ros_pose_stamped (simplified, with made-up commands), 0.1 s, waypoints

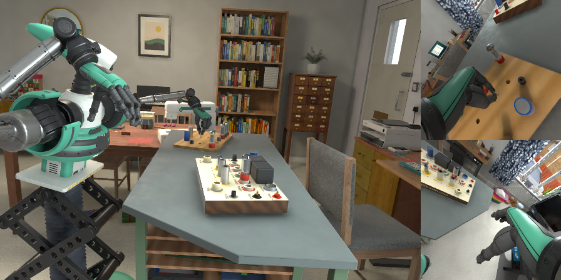R 343 -327 287, 1 0 -100, 100 0 1, 96, tips 15 -12 123, 21 106 124, 4 106 125, -13 107 122, -28 104 102. L 408 586 65, 0 -1 -100, -87 50 -1, 0, tips 15 -38 124, 16 -55 125, 6 -44 66, -10 -41 59, -21 -40 54. Base. Camera 684 -1038 433, -13 96 -24, 99 15 5
right_pose: {position: {x: 0.3428, y: -0.3271, z: 0.2874}, orientation: {x: 0.707, y: 0.707, z: 0.001, w: 0.003}}
right_gripper: {position: 0.0960}
right_thumb: {thumb_x: 0.0149, thumb_y: -0.0120, thumb_z: 0.1231}
right_index: {index_x: 0.0211, index_y: 0.1056, index_z: 0.1242}
right_middle: {middle_x: 0.0039, middle_y: 0.1063, middle_z: 0.1253}
right_ring: {ring_x: -0.0125, ring_y: 0.1067, ring_z: 0.1216}
right_little: {little_x: -0.0282, little_y: 0.1044, little_z: 0.1022}
left_pose: {position: {x: 0.4078, y: 0.5863, z: 0.0646}, orientation: {x: 0.500, y: -0.866, z: 0.004, w: 0.001}}
left_gripper: {position: 0.0000}
left_thumb: {thumb_x: 0.0151, thumb_y: -0.0380, thumb_z: 0.1239}
left_index: {index_x: 0.0162, index_y: -0.0546, index_z: 0.1254}
left_middle: {middle_x: 0.0065, middle_y: -0.0438, middle_z: 0.0661}
left_ring: {ring_x: -0.0095, ring_y: -0.0411, ring_z: 0.0591}
left_little: {little_x: -0.0214, little_y: -0.0403, little_z: 0.0537}
base: {forward: 0.0000, left: 0.0000, turn_left: 0.000}

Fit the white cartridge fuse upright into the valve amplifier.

right_pose: {position: {x: 0.3422, y: -0.3274, z: 0.2881}, orientation: {x: 0.707, y: 0.707, z: 0.000, w: 0.000}}
left_pose: {position: {x: 0.4255, y: 0.5284, z: 0.1152}, orientation: {x: 0.502, y: -0.865, z: -0.001, w: 0.000}}
left_thumb: {thumb_x: 0.0158, thumb_y: -0.0427, thumb_z: 0.1227}
left_index: {index_x: 0.0170, index_y: -0.0497, index_z: 0.1241}
left_middle: {middle_x: 0.0064, middle_y: -0.0438, middle_z: 0.0659}
left_ring: {ring_x: -0.0096, ring_y: -0.0412, ring_z: 0.0589}
left_little: {little_x: -0.0212, little_y: -0.0403, little_z: 0.0536}
base: {forward: 0.0000, left: 0.0001, turn_left: 0.001}
